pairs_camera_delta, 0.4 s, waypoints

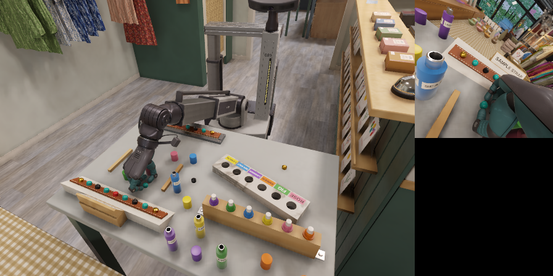R -199 156 760, 5 78 62, -58 53 -62, 7, tips 17 29 104, 18 67 105, 6 36 87, -9 31 78, -18 32 70. Base. Camera 581, -5 -78 -62

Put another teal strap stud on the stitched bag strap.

position x=+0 y=+2 z=+1 grip=-6 thumb thumb_x=+0 thumb_y=+5 thumb_z=+0 index index_x=+0 index_y=-5 index_z=+0 middle middle_x=+0 middle_y=+0 middle_z=+0 ring ring_x=+0 ring_y=+0 ring_z=-1 little little_x=+0 little_y=+0 little_z=+0 | base forward=+0 left=+0 turn_left=+0.0
